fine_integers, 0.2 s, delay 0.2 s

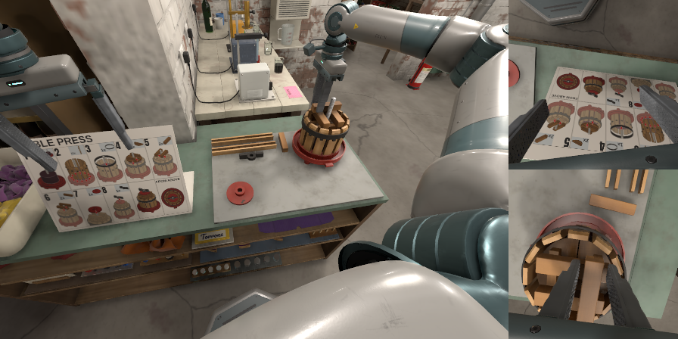R 599 -530 219, 0 0 -100, 96 -28 0, 38. L 520 143 334, 0 0 -100, 0 100 0, 128. Base. Camera 125 -35 609, 58 -28 -76, -44 -90 0
59926,-52958,21855,-25089,-18871,8,3785,51977,14276,33435,3,-31395,-27,12800,0,0,0

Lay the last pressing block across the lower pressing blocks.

60353,-52595,26938,-24485,-19625,23,3785,51975,14273,33437,5,-31394,-22,12800,-7,-14,-3
